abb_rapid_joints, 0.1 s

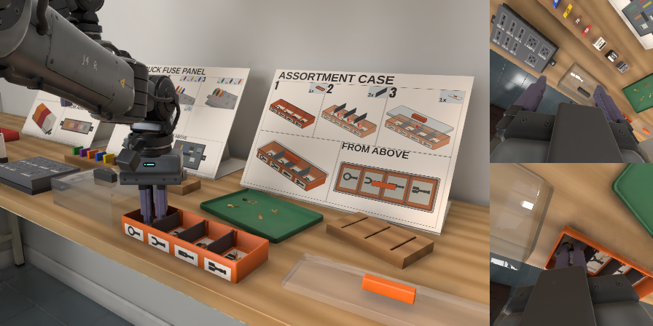R joints -15 3 -20 94 11 -78 -20, 311 -145 16, 0 0 -100, 48 -88 0, 11. L joints 5 3 -27 104 16 -108 32, 419 100 193, 0 0 -100, 34 -94 0, 94. Torso joints 677. Base. Camera -142 -516 281, 88 40 -27, 42 -91 2
T_ROB_R: MoveAbsJ [-15.1,3.2,-20.0,94.2,11.2,-78.4,-19.5], vmax, fine, tool0;
T_ROB_R: g_MoveTo 10.8;
T_ROB_L: MoveAbsJ [5.4,2.7,-27.5,103.5,16.1,-107.7,31.6], vmax, fine, tool0;
T_ROB_L: g_MoveTo 94.0;
Set_torso [677.4];
Set_base [0.0,0.0,0.0];

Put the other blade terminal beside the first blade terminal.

T_ROB_R: MoveAbsJ [-15.3,3.5,-20.2,95.4,11.4,-79.3,-19.5], vmax, fine, tool0;
Set_base [-0.1,0.0,0.0];
